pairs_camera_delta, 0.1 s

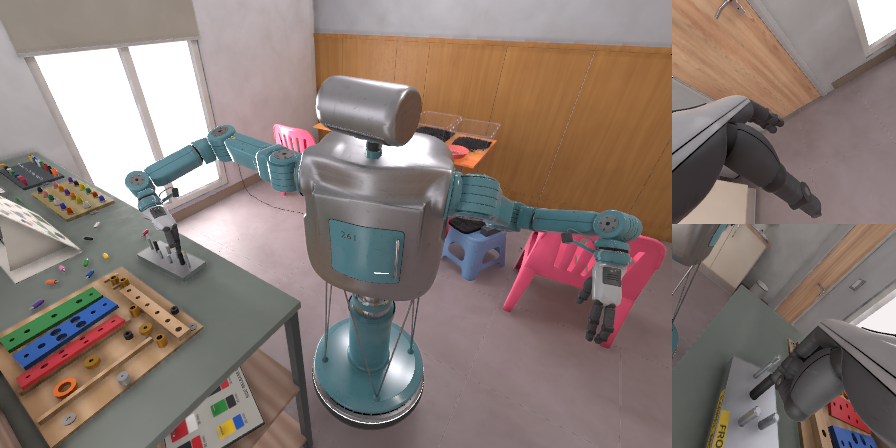R -469 76 982, 18 92 35, 61 18 -78, 0, tips 21 44 80, 17 50 125, 6 44 74. L 591 220 783, 1 83 56, 33 -53 78, 96, tips 15 12 123, 21 -106 124, 4 -106 125. Base. Camera 676, -1 -83 -56

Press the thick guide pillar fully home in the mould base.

R: position x=-2 y=+18 z=+15 rotation rx=+1.4 ry=-0.4 rz=+0.5 thumb thumb_x=+0 thumb_y=+0 thumb_z=+1 index index_x=+0 index_y=-3 index_z=-1 middle middle_x=+0 middle_y=+0 middle_z=+0 | L: position x=-2 y=-1 z=-1 rotation rx=+0.0 ry=+0.1 rz=-0.1 | base forward=+0 left=+0 turn_left=+0.0
